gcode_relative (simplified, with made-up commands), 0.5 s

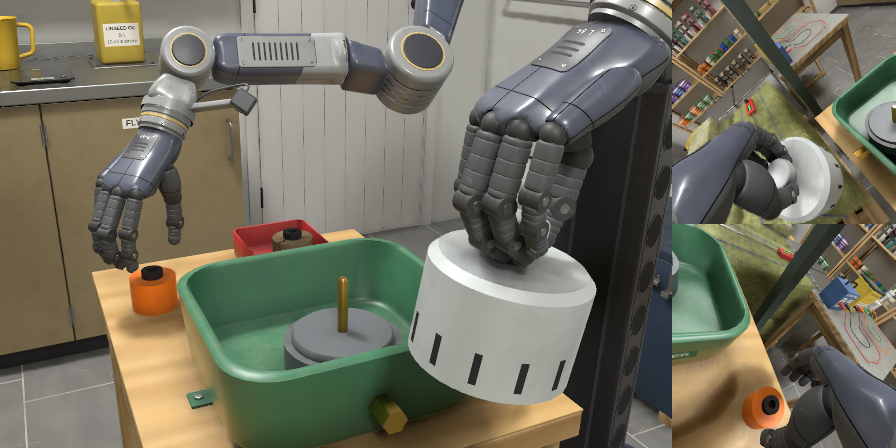R 672 -242 80, 0 0 -100, 95 30 0, 70, tips 15 4 124, 21 89 125, 4 90 125, -12 90 122, -27 90 109. L 692 249 240, 1 0 -100, -89 45 -1, 23, tips 15 -29 123, 21 -66 125, 4 -67 125, -12 -62 122, -28 -64 110. Base. Camera 1094 458 415, -68 -64 -36, -68 73 0

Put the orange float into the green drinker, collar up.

T1 G91 G1 X-1.1 Y0.0 Z-36.4 A0.2 B0.1 C0.0 S57.0
T1 M100 (thumb) 0.5 7.5 0.0
T1 M100 (index) 0.0 -5.3 0.1
T1 M100 (middle) 0.0 -3.6 0.0
T1 M100 (ring) 0.0 -4.7 0.0
T1 M100 (little) -0.7 -5.0 0.2
T2 G91 G1 X0.0 Y0.0 Z0.0 A0.0 B0.0 C0.0 S8.0
